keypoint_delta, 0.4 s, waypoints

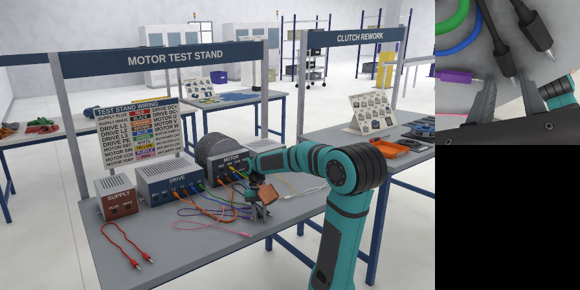R 142 719 1077, 2 91 -41, 100 0 4, 31. Base. Camera 735, -2 33 94, 100 5 0

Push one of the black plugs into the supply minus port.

R502481526508505511499505515 B500500500
